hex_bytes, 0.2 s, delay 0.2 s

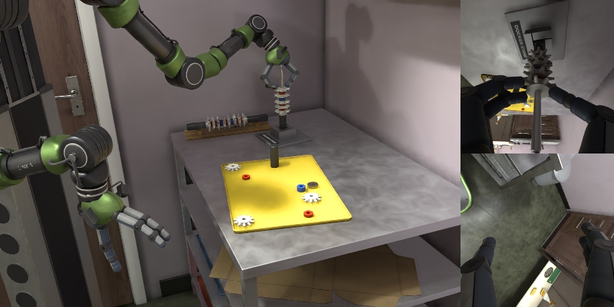R -227 531 772, 54 82 -18, 78 -57 -25, 126, tips 0 -75 146, 12 74 147, -12 74 147. L 150 443 1601, 5 93 -36, 99 0 14, 30, tips 0 24 130, 12 -25 130, -12 -20 129. Base. Camera 1435, -3 39 92, 100 7 0

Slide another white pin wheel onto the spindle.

800800800800800800000800800800800800800800800800800800800800800800B508008177FE8007D67F98007D1803800800800
